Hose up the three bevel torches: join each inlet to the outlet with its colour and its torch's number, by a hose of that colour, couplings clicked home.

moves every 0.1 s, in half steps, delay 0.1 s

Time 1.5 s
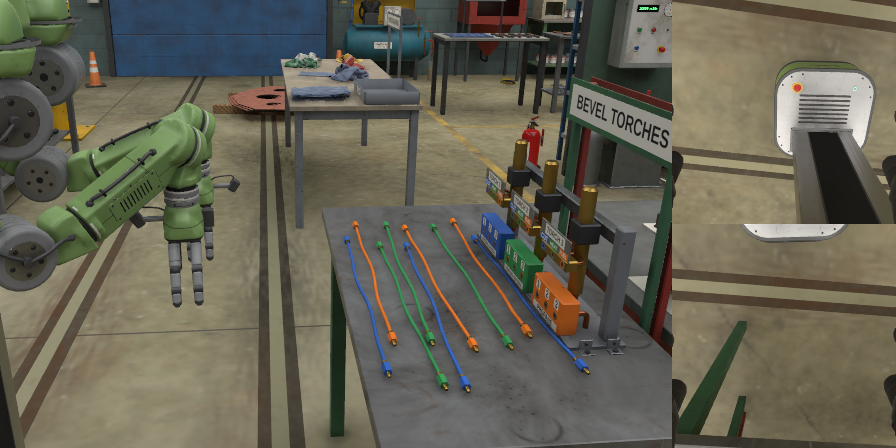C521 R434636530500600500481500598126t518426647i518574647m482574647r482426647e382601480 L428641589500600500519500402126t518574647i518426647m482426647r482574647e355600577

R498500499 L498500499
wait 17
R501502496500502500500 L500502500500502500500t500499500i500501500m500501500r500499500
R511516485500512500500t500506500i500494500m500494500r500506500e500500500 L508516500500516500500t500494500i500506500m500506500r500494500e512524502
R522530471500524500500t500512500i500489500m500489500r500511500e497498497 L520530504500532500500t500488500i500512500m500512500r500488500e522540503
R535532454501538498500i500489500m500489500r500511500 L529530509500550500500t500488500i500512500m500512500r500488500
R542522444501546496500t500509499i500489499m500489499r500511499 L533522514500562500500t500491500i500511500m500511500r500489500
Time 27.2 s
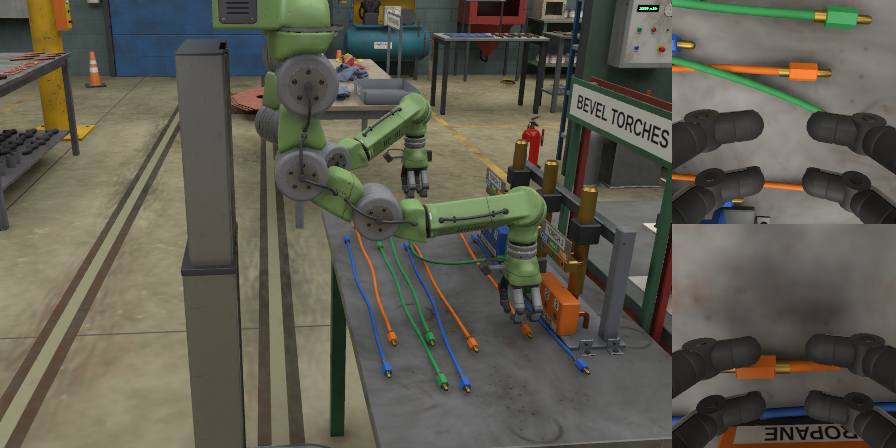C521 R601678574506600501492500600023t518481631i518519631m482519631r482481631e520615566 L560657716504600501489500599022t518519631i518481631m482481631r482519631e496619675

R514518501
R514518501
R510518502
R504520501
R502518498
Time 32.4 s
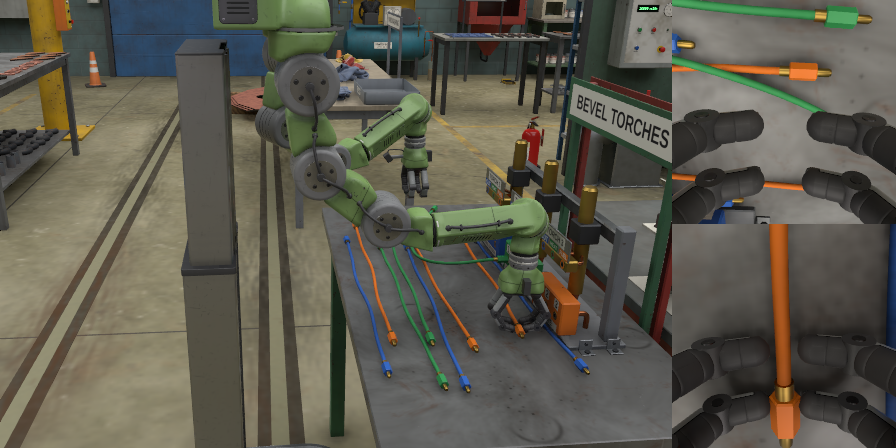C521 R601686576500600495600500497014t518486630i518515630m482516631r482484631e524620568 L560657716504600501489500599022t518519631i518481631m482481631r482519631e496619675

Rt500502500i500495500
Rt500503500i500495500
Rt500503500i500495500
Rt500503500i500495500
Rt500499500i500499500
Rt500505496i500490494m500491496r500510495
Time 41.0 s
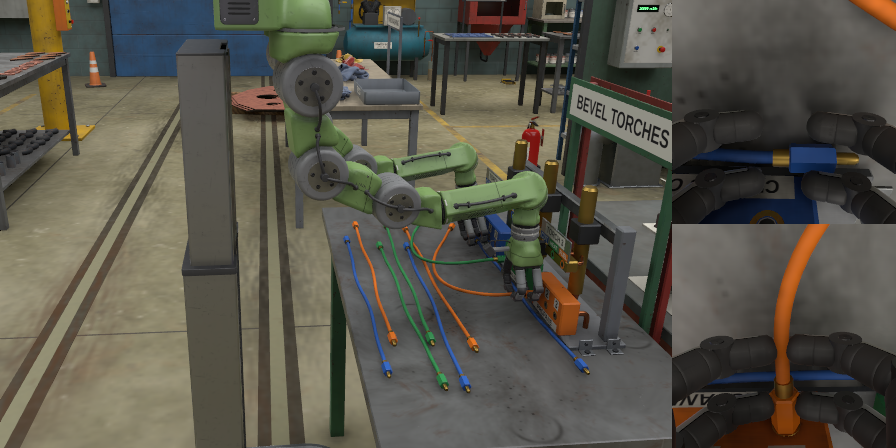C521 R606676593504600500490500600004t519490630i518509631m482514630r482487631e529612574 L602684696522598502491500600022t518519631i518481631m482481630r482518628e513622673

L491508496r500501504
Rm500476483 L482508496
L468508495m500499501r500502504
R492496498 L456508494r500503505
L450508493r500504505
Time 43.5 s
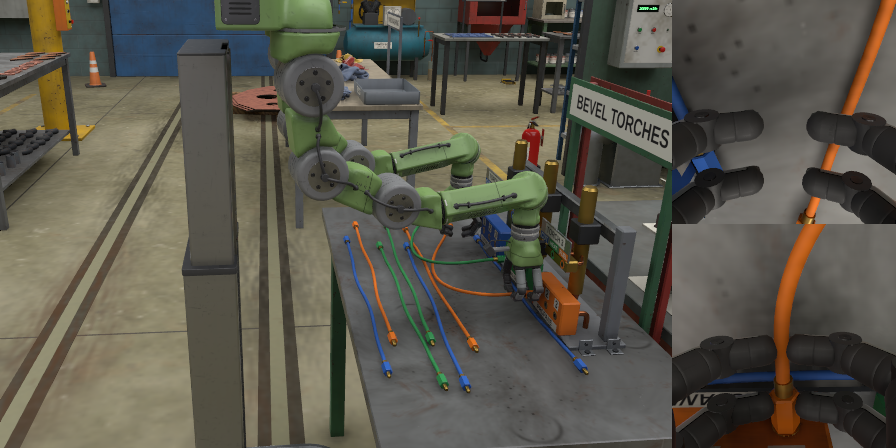C521 R606676593504600500490500600004t519490630i518509631m482513630r482487631e528612574 L588678693501600507401500514022t518519631i518481631m482481631r482519630e512618670

L495494497496470499500
L496494499498482500500
hold
hold
hold
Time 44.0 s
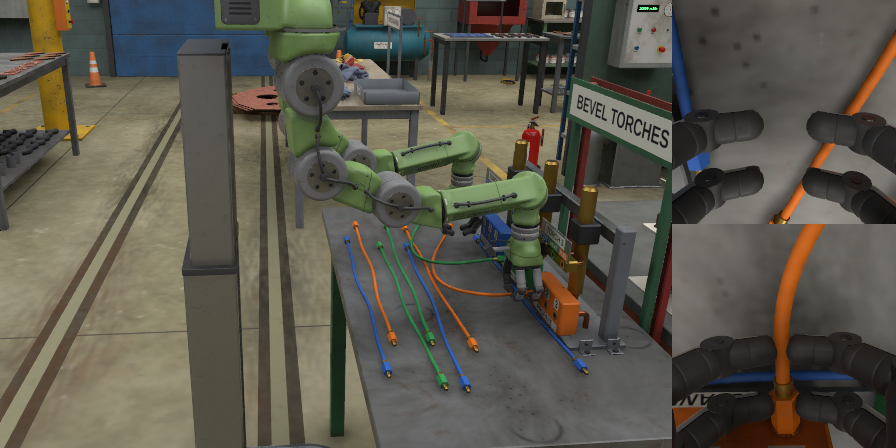C521 R606676593504600500490500600004t519490630i518509631m482513630r482487631e528611574 L588677693500600505400500496022t518519631i518481631m482481631r482519630e513618671

L497498497
hold
L495498497
hold
L494496499
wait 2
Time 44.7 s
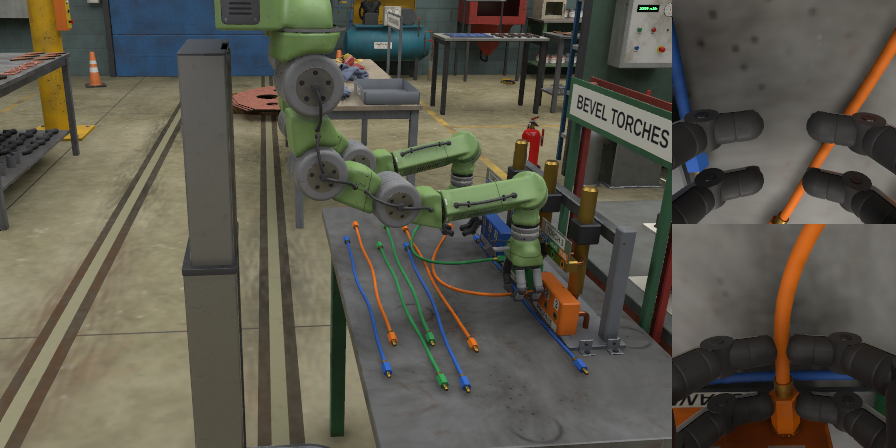C521 R606676593504600500490500600004t519490630i518509631m482513630r482487631e528611574 L588677693500600505400500496022t518519631i518481631m482481631r482519630e512618671

L494494509500508500500t500503500i500497500m500497500r500503500
L492490519500516500500t500508500i500491500m500492500r500508500
L491488523500528498500t500513501i500486501m500487501r500514501
L491490523500538498500t500514506i500483509m500483508r500517509
L491490523500544500500t500516514i500486514m500485514r500515514
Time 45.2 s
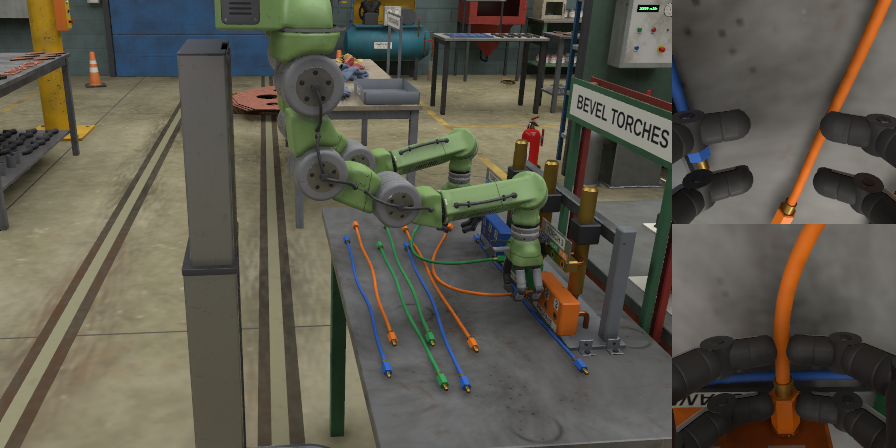C521 R606676593504600500490500600004t519490630i518509631m482513630r482487631e528611574 L587675697501600505401500514046t518531633i518469633m482469633r482531633e511619672

L493490523500544500500t500516514i500485513m500485513r500515513
L491490521500544500500t500516509i500482508m500482508r500518508
L491492521500544500500t500515503i500483503m500483503r500517503
L493492523502544500500m500488501r500512501
L493492523502544498500
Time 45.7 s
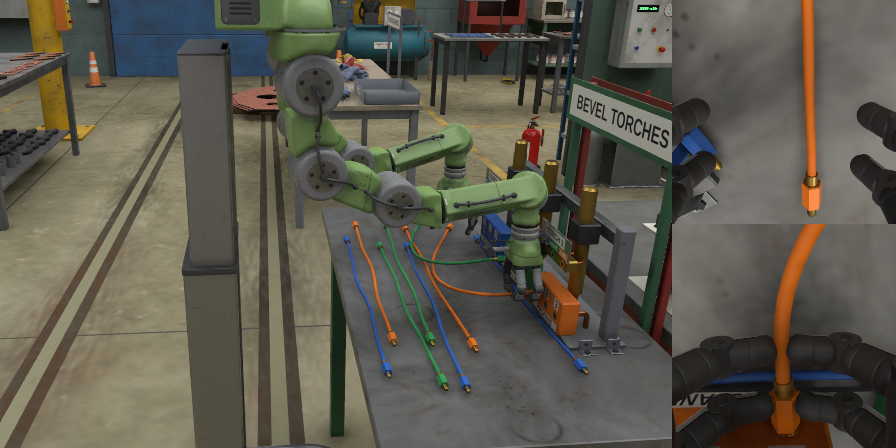C521 R606676593504600500490500600004t519490630i518509631m482513630r482487631e528611574 L586674702502600504412500548092t518553647i518446647m482445647r482555646e511619674

L493492523500544498500t500503500
L493494523500542500500
L495494521500542500500
L497494522500544500500
L497494524500544498500
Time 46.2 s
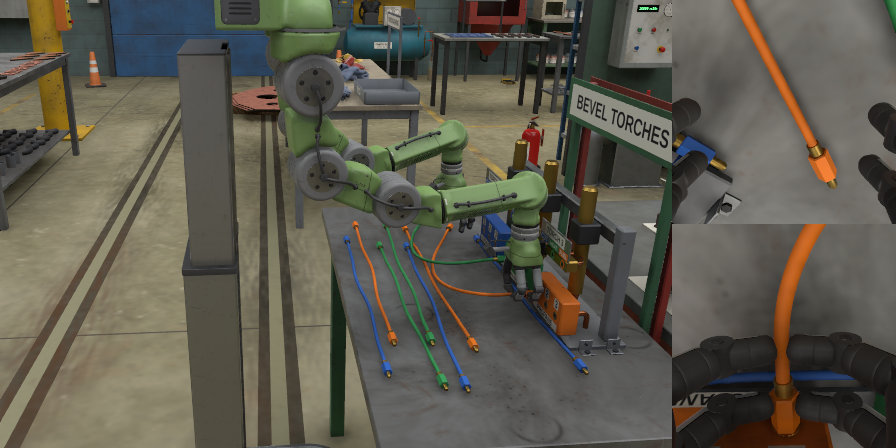C521 R606676593504600500490500600004t519490630i518509631m482513630r482487631e528611574 L585673709504600502440501580099t518558647i518442646m482442647r482558646e511619677

L497496524502544498500
L497496524502544498500
L501496523500544500500
L503498521500544500500
L510496521500542500500
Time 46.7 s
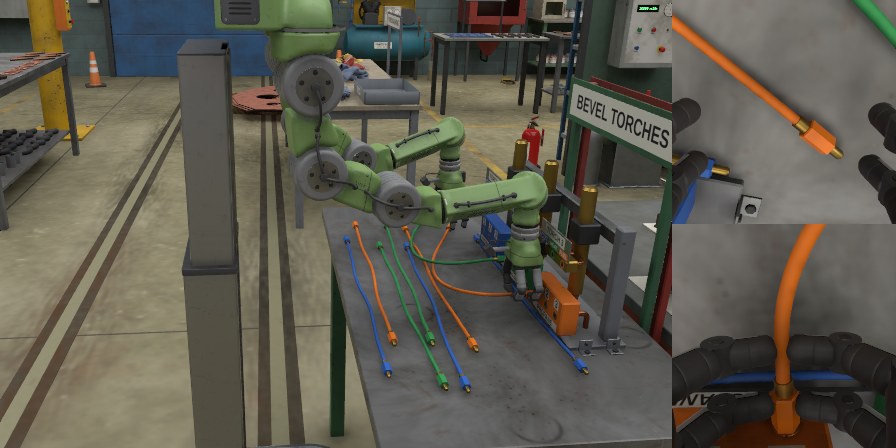C521 R606676593504600500490500600003t519490630i518509631m482513630r482487631e528611574 L586673715505600501472501596099t518558647i518442646m482442647r482558646e512619680

L524500520500530500500
L541500519500516498500
L544502512502506498500
L540502505
L522500501
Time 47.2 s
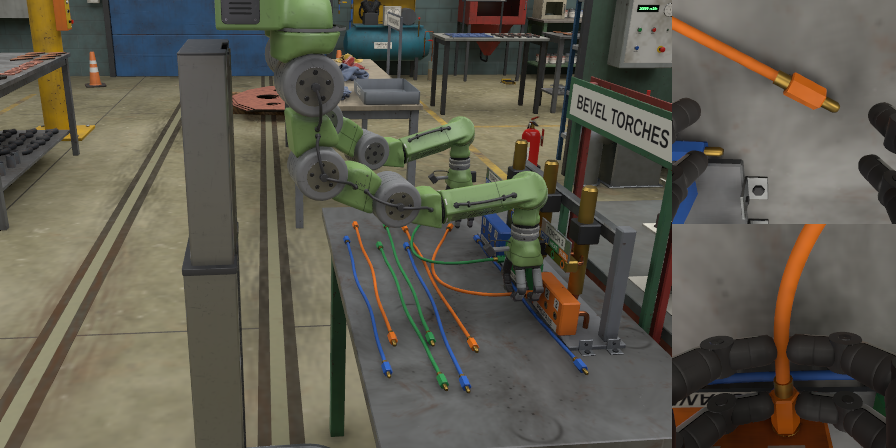C521 R606676593504600500490500600003t519490630i518509631m482513630r482487631e528611574 L595674720505600500491500600099t518558647i518442646m482442647r482558646e521614684

hold
L497496497500500498500
hold
L498496498500500500500
L507502497499500506500
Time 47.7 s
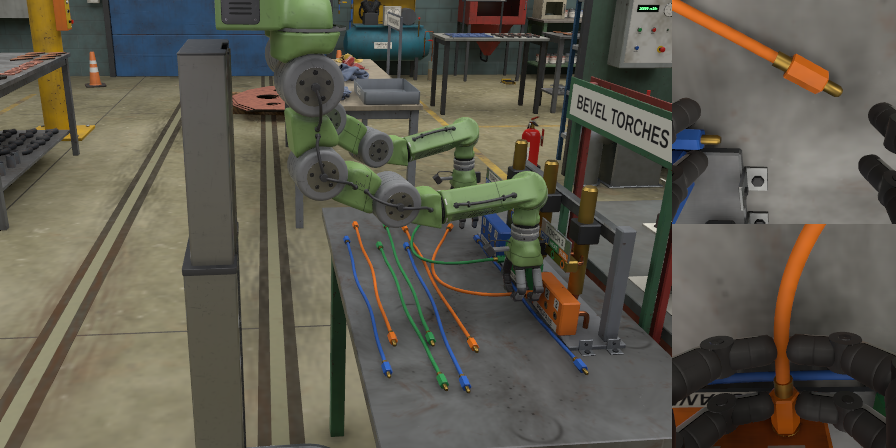C521 R606676593504600500490500600003t519490630i518509631m482513630r482487631e528611574 L597674720506600500491500600099t518558647i518442646m482442647r482558646e523612685

L517508498500500510500
L519512498500500508500
L515516497
L507520497
L500518498
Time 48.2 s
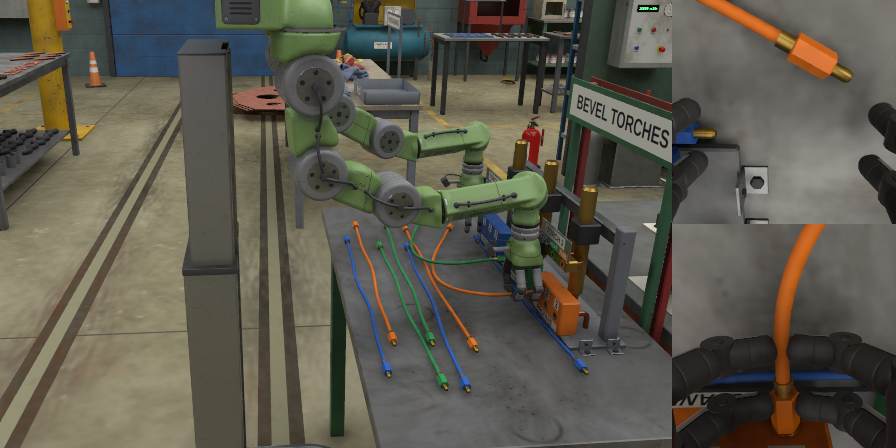C521 R606676593504600500490500600003t519490630i518509631m482513630r482487631e528611574 L601678720500600500491500600099t518558647i518442646m482442647r482558646e530607687

L498514498
L495510497
L489508495
L484508497
L480512496
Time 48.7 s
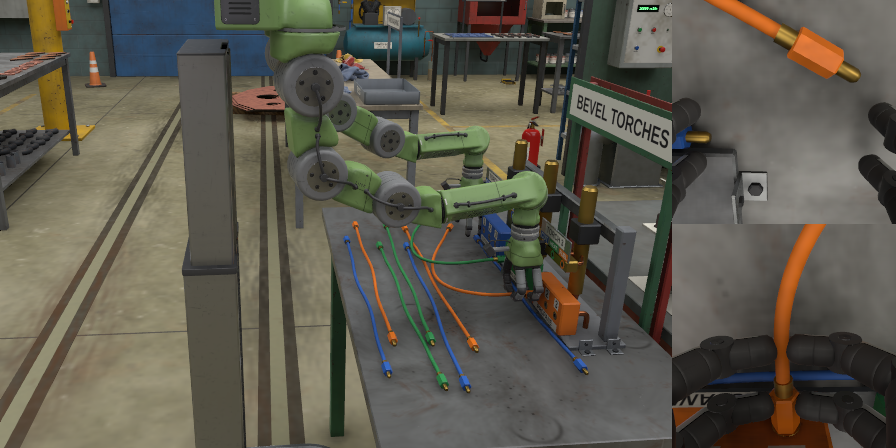C521 R606676593504600500490500600003t519490630i518509631m482513630r482487631e528611574 L602680720501600499491501600099t518558647i518442646m482442646r482558646e531606688

L477514495
L469514493
L461512489m500503501
L461502489m500502501
L458498487m500501500
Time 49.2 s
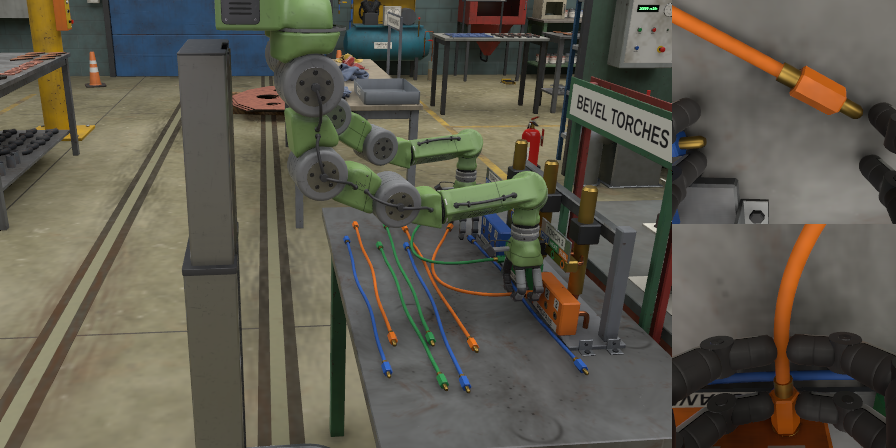C521 R606676593504600500490500600003t519490630i518509631m482513630r482487631e528611574 L596682719501600500491500600100t518558647i518442646m482442647r482558646e526611686

L454498486
L454498486m500499500
L458498487
L465498490
L475498492
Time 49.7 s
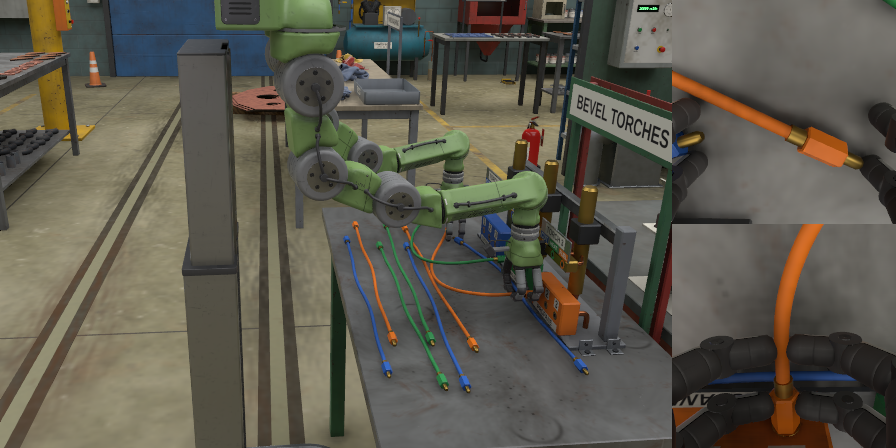C521 R606676593504600500490500600003t519490630i518509631m482513630r482487631e528611574 L586682716501600500491500600100t518558647i518442646m482442647r482558646e516618682

L483498494
hold
L495498497
hold
hold
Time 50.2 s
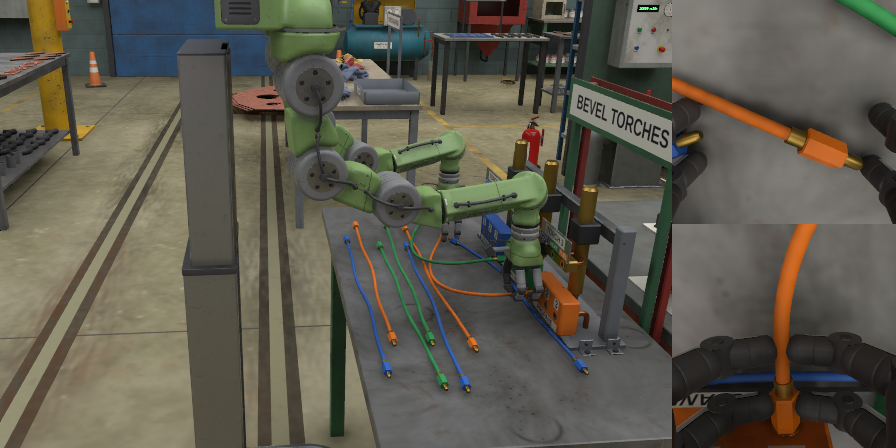C521 R606676593504600500490500600003t519490630i518509631m482513630r482487631e528611574 L584682715500600500491500600100t518558647i518442646m482442647r482558646e514619680

L498490498t500494500i500506500m500505500r500494500
L498482498t500489500i500512500m500511500r500488500
L498470500t500489500i500513500m500512500r500487500
L497464497500496500500t500492500i500513496m500512498r500487497e506498501
L493464492500482500500i500513490m500512492r500487491e502498498
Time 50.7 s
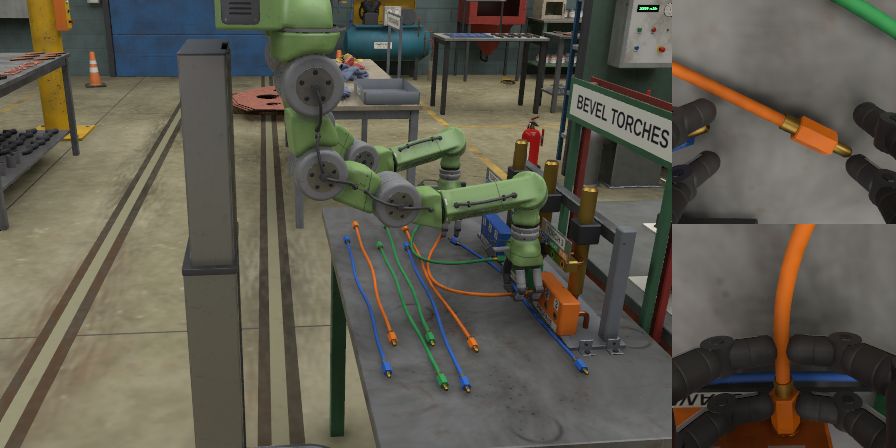C521 R606676593504600500490500600003t519490630i518509631m482513630r482487631e528611574 L584679715500600500491500600078t518548647i518453646m482452647r482548646e514619680

L491470484500464498500t500497499i500513485m500512487r500487486e497500493
L492478480500452498500t500495495i500511488m500512486r500489487e496498491
L495486476500448500500t500492491i500510493m500510491r500490492
L497490475500448500500t500491488i500510498m500510496r500490497
L497496475500450498500t500489488i500506499m500510498r500490499
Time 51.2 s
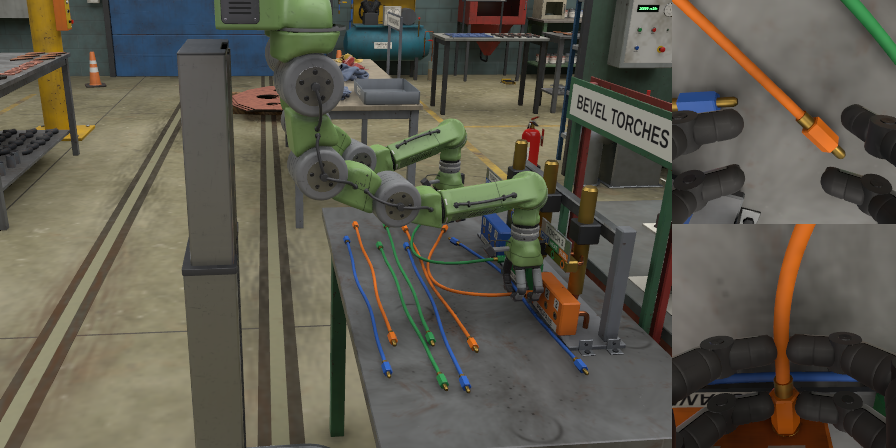C521 R606676593504600500490500600003t519490630i518509631m482513630r482487631e528611574 L583673710501600501453500588047t518537638i518473631m482472631r482527631e512619678

L499498475500448498500t500490493i500505500m500506500r500495500
L497500475500448498500t500492496i500505500m500505500r500495500
L500498473500448498500t500494499m500504500
L500500473500448498500t500495500
L501500476500448498500t500493500
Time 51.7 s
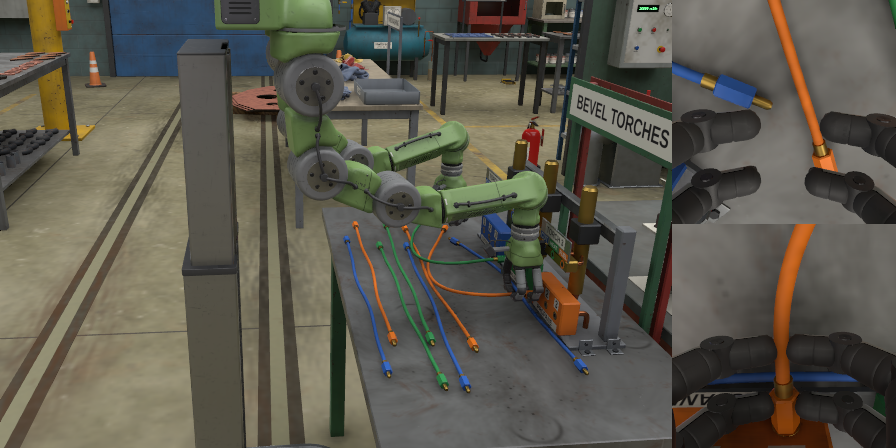C521 R606676593504600500490500600003t519490630i518509631m482513630r482487631e528611574 L584673704502600502418500558028t518525631i518480631m482480631r482520631e511619675

L499502475500450500500t500495498i500506497m500505497r500494497
L499500475500450500500t500498500i500501500m500501500r500499500
L500500473500448498500t500499499i500503499m500504499r500496499
L500498473500448498500t500499501i500497501m500498501r500502501
L499500475500448500500m500498501r500502501
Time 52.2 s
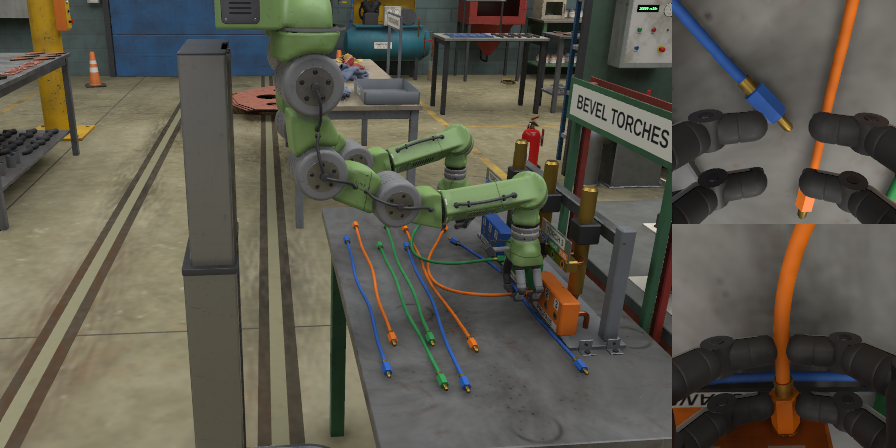C521 R606676593504600500490500600003t519490630i518509631m482513630r482487631e528611574 L585674698501600503401500515020t518520630i518483630m482484630r482516630e510618672

L501500476502448500500
L503502476502448500500
L505502479500452500500
L508502481500456498500
L513506480500468498500
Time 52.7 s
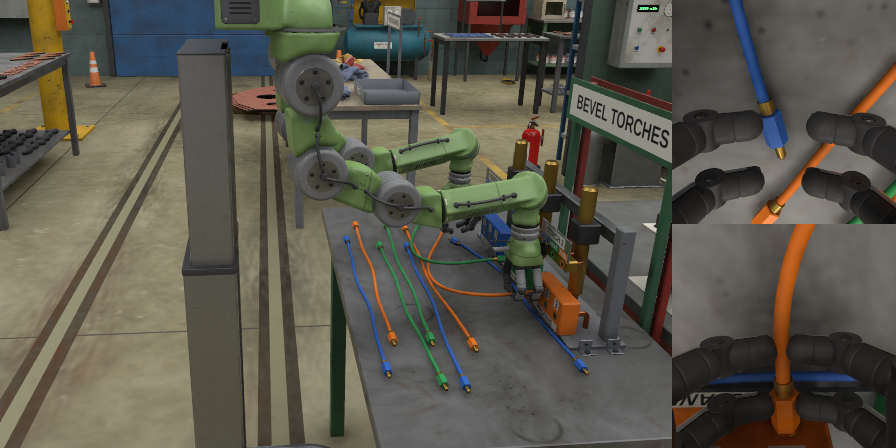C521 R606676593504600500490500600003t519490630i518509631m482513630r482487631e528611574 L586675693499600504403500475022t518519631i518481630m482481631r482519631e511617671

L515508481500482500500
L509504488
L501500494500498500500
hold
hold
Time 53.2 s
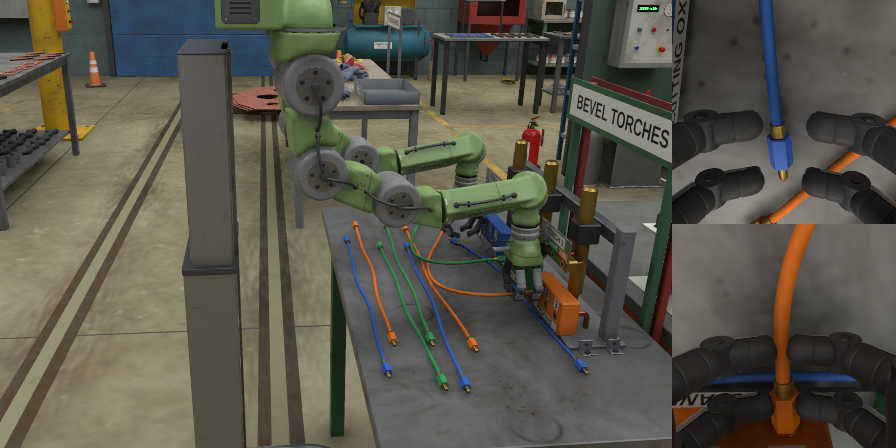C521 R606676593504600500490500600003t519490630i518509631m482513630r482487631e528611574 L589677690498600504407500464022t518519631i518481630m482481631r482519631e514616670

hold
hold
hold
L498496502
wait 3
L498512500500492498500
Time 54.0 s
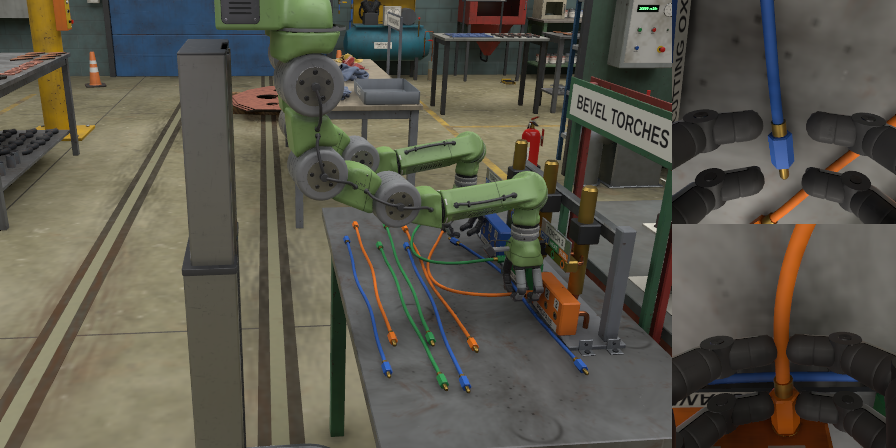C521 R606676593504600500490500600003t519490630i518509631m482513630r482487631e528611574 L589677690498600504407500464022t518519631i518481630m482481631r482519631e514616670

L502528500500486498500e510510502
L502536500500484500500
L502534500500488500500
L502526500
L500520500i500498501
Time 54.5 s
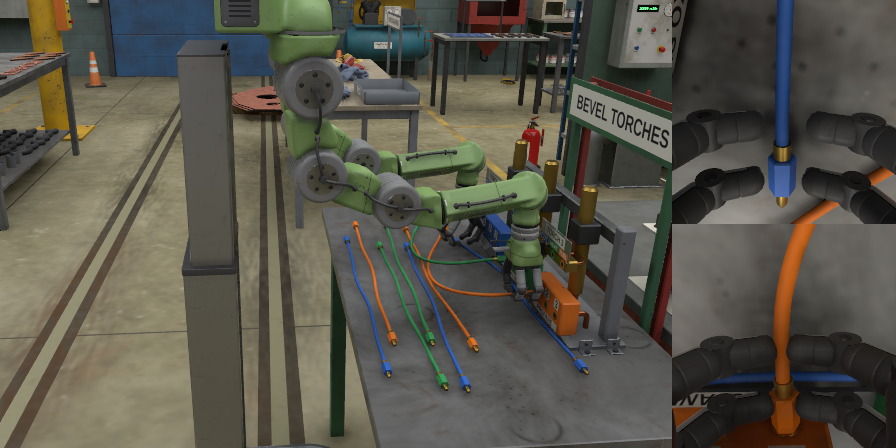C521 R606676593504600500490500600003t519490630i518509631m482513630r482487631e528612574 L590684690498600504411500454020t518519631i518482630m482481631r482519631e515617670

L500510500
Rt500516488
Li500498501
Li500497501
Lt500497500i500502500m500503500r500497500
L500500498t500495500i500505500m500505500r500495500
hold
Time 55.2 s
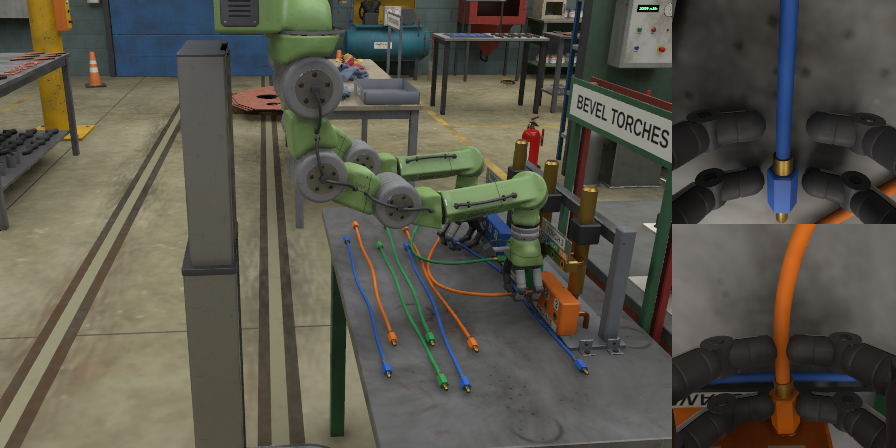C521 R606676593504600500490500600003t519490630i518509631m482513630r482487631e528612574 L590686690499600504411501454018t518517630i518483630m482482631r482518631e516618670

L498502498t500497501i500505501m500505500r500495500
L496500499t500497501i500504501m500500499r500500499
Li500504500r500500499
L494502499t500497500i500505500
Lt500497500i500505500
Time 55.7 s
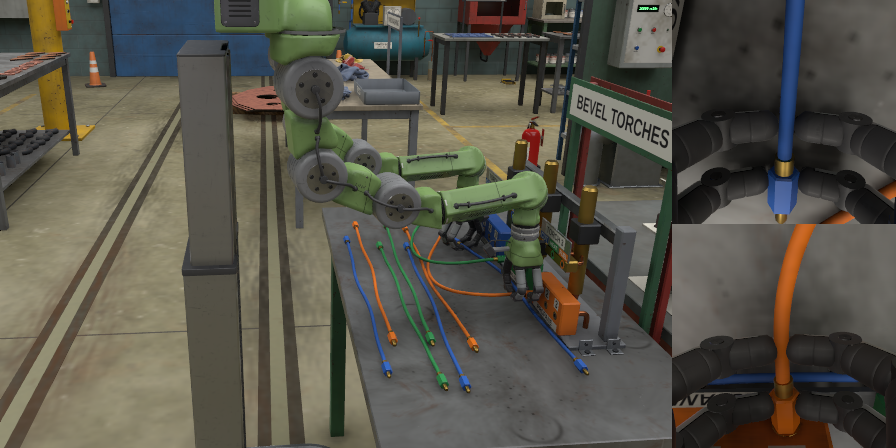C521 R606676593504600500490500600003t519490630i518509631m482513630r482487631e528612574 L591686690499600504411501454007t518512631i518489631m482484631r482516631e516618671

Lt500496500i500505500
Lt500501500i500501500
Lt500494496i500511494m500510495r500489495
Lt500488492i500519487m500519489r500480489
Lt500484489i500524482m500524485r500476484
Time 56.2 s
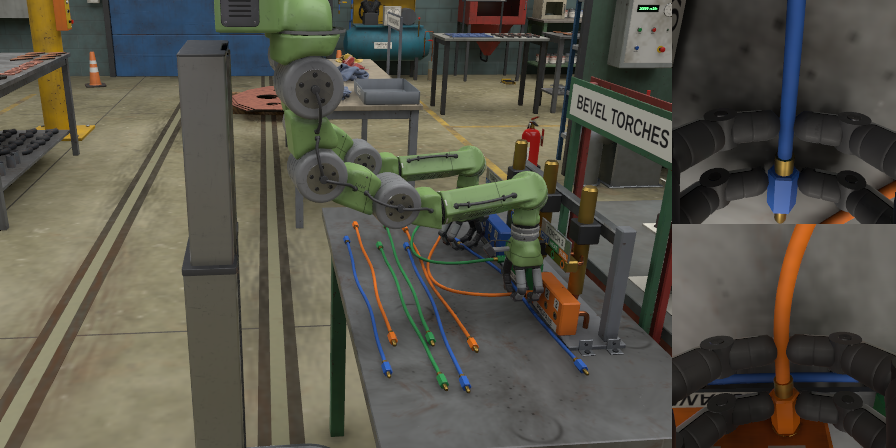C521 R606676593504600500490500600003t519490630i518509631m482513630r482487631e528612574 L591686690499600504411501454006t518512631i518490631m482484630r482515630e516618671

hold
Lt500487492i500521486m500519489r500481488
Lt500490494i500517490m500516492r500484492
Lt500492495i500514492m500512494r500488494
Lt500495497i500510495m500508497r500492497
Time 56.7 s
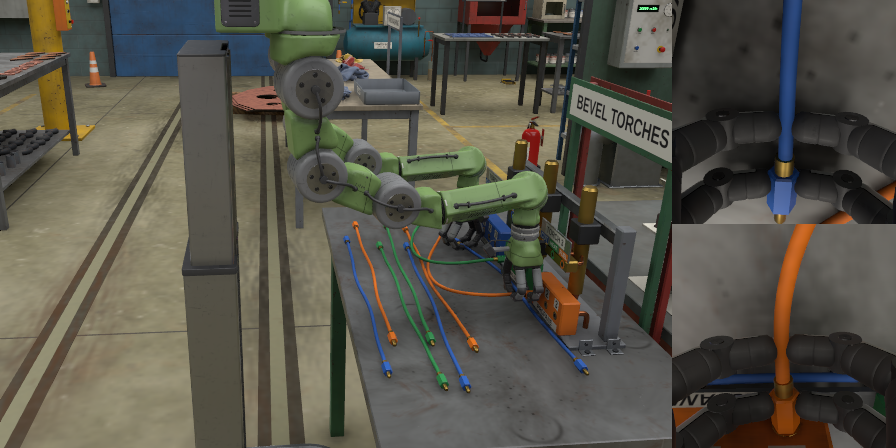C521 R606676593504600500490500600003t519490630i518509631m482513630r482487631e528612574 L591686690498600504411500454003t518511630i518491630m482486629r482514629e516618670

L492498498t500497499i500506498m500504499r500496499
R494496499t500511492i500482487m500482488r500518488 L488484497
Rt500500497i500497496m500495496r500505496 L482468496500502500500i500506497r500495498
R494494499t500492500i500509500m500504500r500496500 L480458496500520500500
Rt500491500i500511500m500506500r500494500 L481462492500542500500i500507496m500505498r500494498
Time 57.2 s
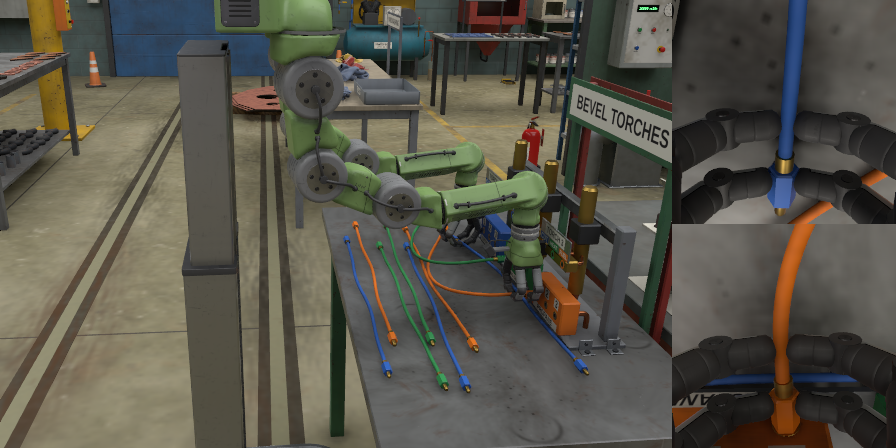C521 R606676593504600500490500600005t519488630i518509631m482514630r482486630e528612574 L589682690498600505410501456005t519512631i518491631m482486630r482514630e515618670

R494490499t500492501i500511500m500507500r500494500 L484466490500554500500t500495497i500508495m500506497r500494497
R494488499t500497500i500505500m500504500 L485470486500556500500t500494497i500509495m500507497r500493497
R484474497m500501500r500499500 L485474482500554502500t500494496i500510494m500508496r500492496
R471462494500504500500t500501500 L486478479500554502500t500493496i500511494m500509496r500491496
R449462489500516500500 L485480476500554500500i500512493m500510495r500490495
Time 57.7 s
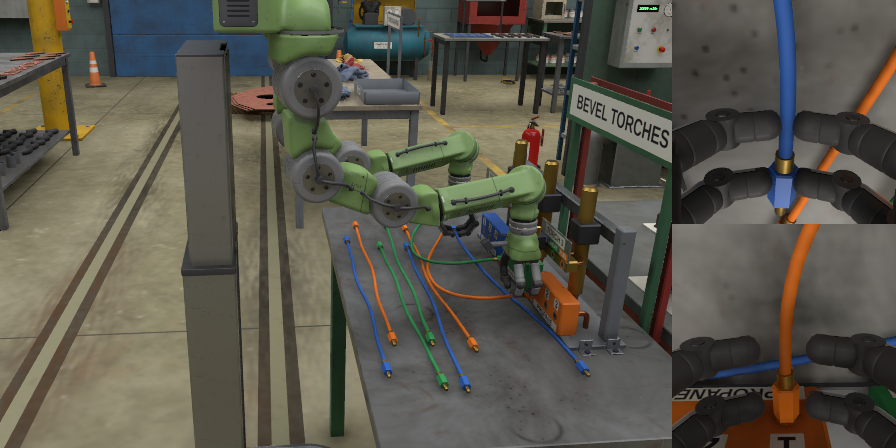C521 R604672593504600500490500600023t519480630i518520630m482520630r482480630e527611574 L585675687501600505400501501004t519511631i518491631m482486630r482514630e509618668

R432472483500532502500 L483482474500554500500
R425484479500544502500 L484488470500554500500t500492495i500513492m500511494r500488494
R429494478500552500500 L487492466500556500500t500491495i500514492m500512494
R434502475500554500500 L491498467500556502500t500491494i500515491m500513493r500487493
R436506474502556502500e444510484 L493500468500554502500t500490494i500516490r500486492
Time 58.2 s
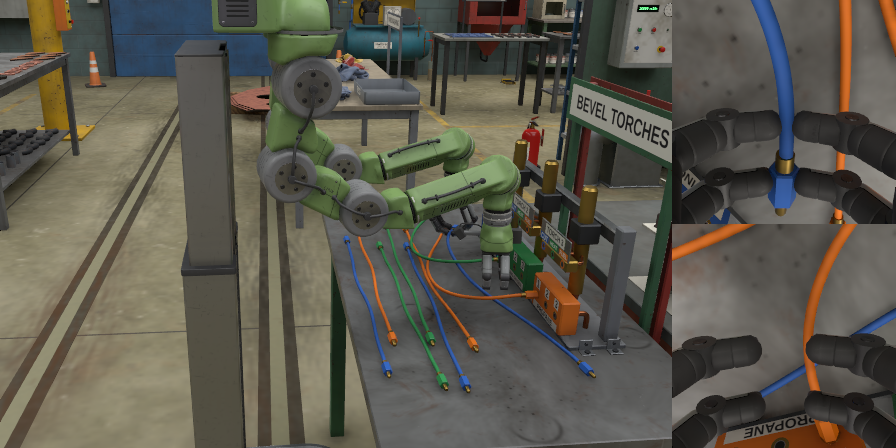C521 R586667588505600499528500596023t519481630i518520630m482519630r482481630e509616569 L582672679503600504415500553004t519511631i518491631m482486630r482514630e504620665

R439508470500556502500 L497500467500554500500m500514492r500485492
R439510468500554502500 L499502467498554500500t500489493i500517489m500515491r500484491
R438512466500554502500 L507504469498554500500i500518489m500516491
R440512466500554500500 L514504474500554500500i500519488r500483490
R440514466500554500500 L519506478500554500500t500488492i500519487m500517490r500482489
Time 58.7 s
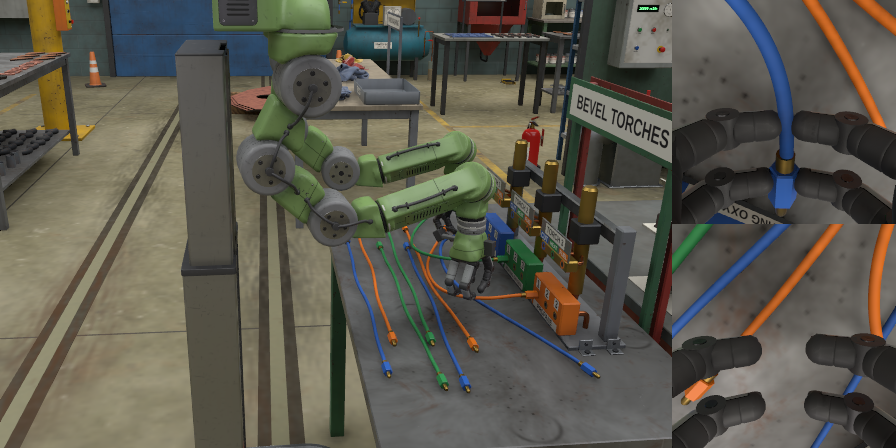C521 R571669580504600497570499571023t519481630i518520630m482519630r482481630e494619565 L583673671504600502449500586003t519511631i518491631m482487630r482514630e504621663

R442514467500554502500 L524508483500554500500i500520486m500518489r500481488
R442516467500554502500 L525508489500550500500t500487491i500521486m500519489r500480488
R444518467500554502500 L524506493500544500500i500521485m500519488r500480487
R447520470500552500500 L526504495500532500500t500486490i500522484m500520487r500479486
R453520473500546500500 L525504497500518500500i500523484m500521487r500478486
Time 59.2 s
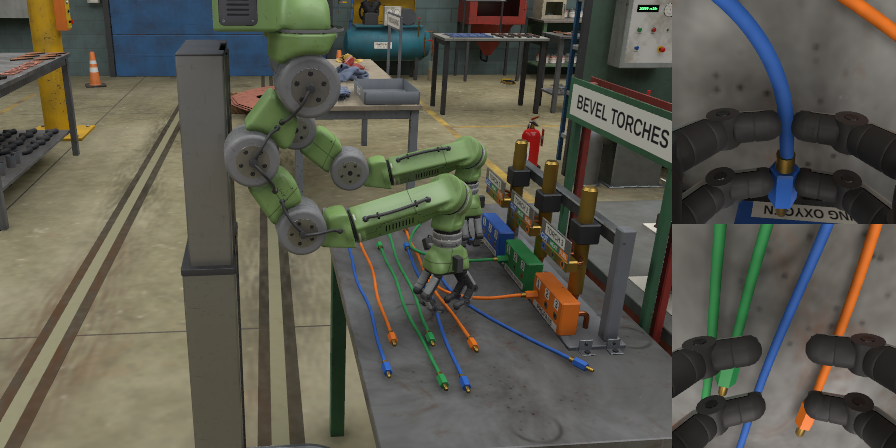C521 R557673571502600496595499531023t519481630i518520630m482519630r482481630e480622562 L590675668504600500488500599003t519511631i518491631m482487630r482514630e511620663

R460520477498538500500 L515504499500508500500t500485489i500523483m500521486
R471518483498530502500 Li500524482m500522485r500477484
R481512492500518502500 Lt500484489i500525482r500476484
R493504496500506500500 L498498500500500498500i500525481m500523484
L498498500t500484488
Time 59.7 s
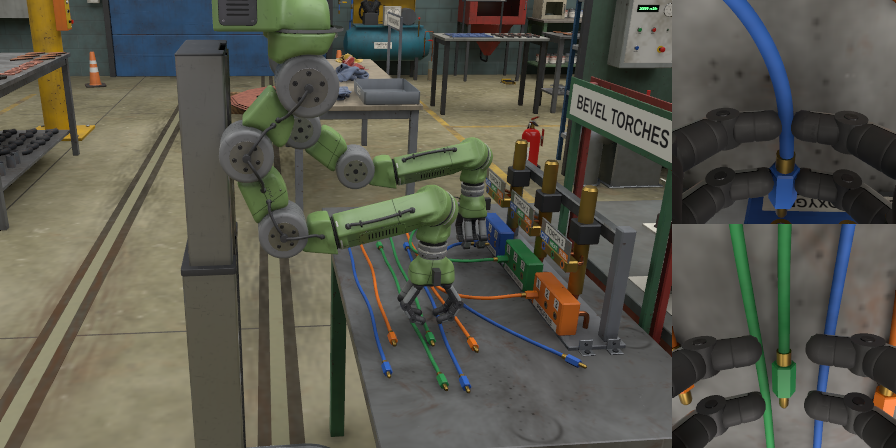C521 R551677568501600495600500508023t519481630i518520630m482519630r482481630e474623562 L592676668504600500491500600003t519510631i518491631m482487630r482514630e513620663

hold
hold
hold
R498498500
L498500502t499484489
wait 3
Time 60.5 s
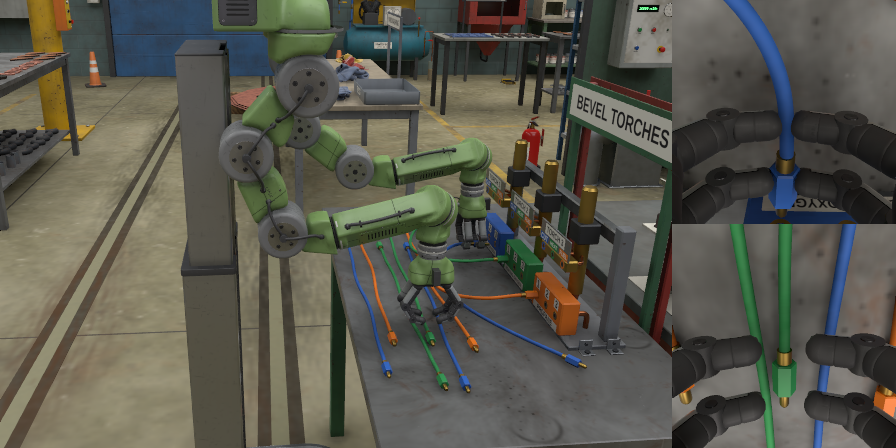C521 R551677568501600495600500509023t519481630i518520630m482519630r482481630e474623562 L592676668505600500491500600003t519510630i518491631m482487630r482514630e513620663

hold
R498514500500502500500 L506498499501500496500
R500528500 L513500499500500492500
R500536500500502500500 L516500500
R500534500500502500500 L514498501
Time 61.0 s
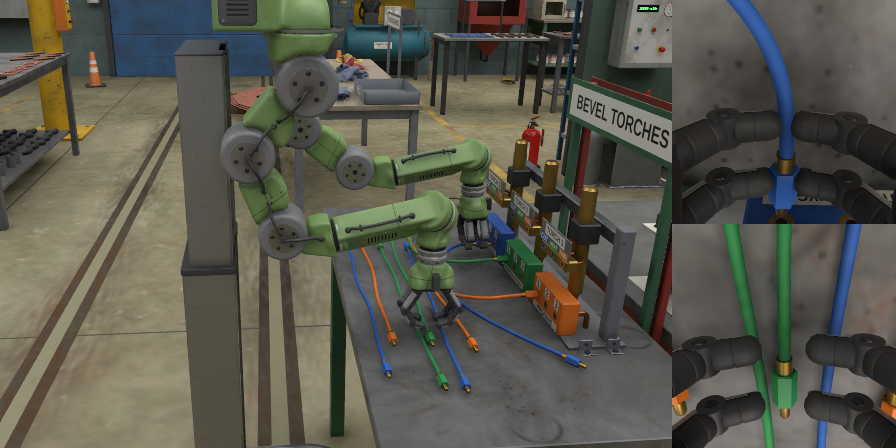C521 R551682568500600495600500508023t519481630i518520630m482519630r482481630e474624562 L595677668508600500491501600003t519510630i518491631m482487630r482514630e513620663

R498528500500502500500 L512496501
R498520500 L508498500
R498512500 L508498500
Rt500500502
Rt500500501i500497499m500497499r500502500 L504500501
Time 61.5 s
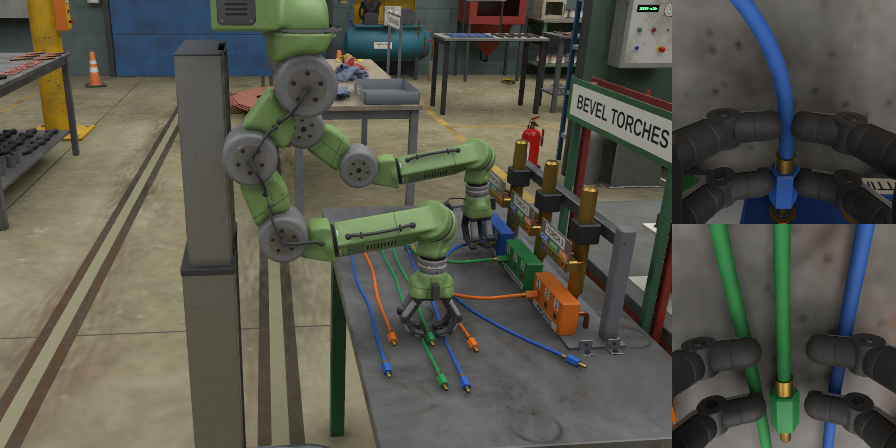C521 R551685568500600495600500507023t519481628i518520630m482519630r482481630e475625562 L597676668508600500491500600003t519510630i518491631m482487630r482514630e515619663

Rt500502500i500493497m500494497r500506498 Lr500475483
Rt500505499i500490495m500490495r500509496 L502498498
Ri500492497m500492497
Rt500503501i500497499m500496499r500505499
Rt500500503i500501502m500498501r500503501
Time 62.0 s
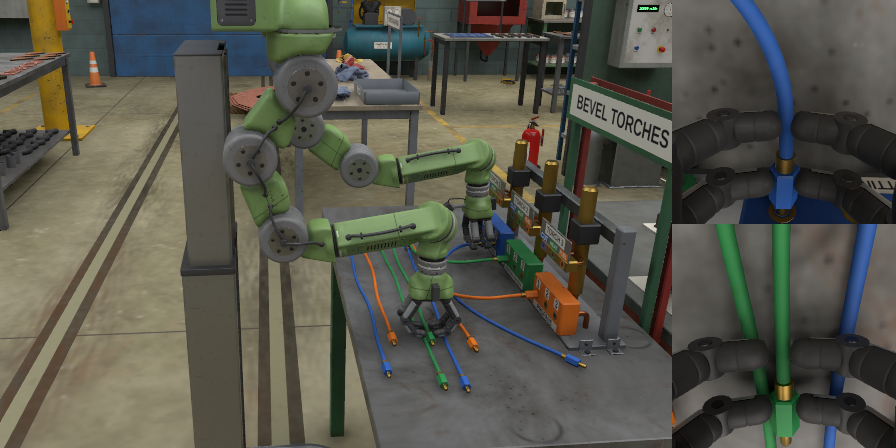C521 R551686568500600495600500507009t518485626i518510626m482514628r482485628e475625562 L597676668508600500491500600003t519510630i518491631m482487630r482514630e516619663

Ri500503502r500502501
Rt500500502i500501501m500497499r500503500 L502498500
R498510500t500506499i500492496m500489494r500511495 L508498500
R498512500t500511496i500483490m500481488r500519489 L512498501
Rt500513495i500481488m500477485r500523487 L516498500
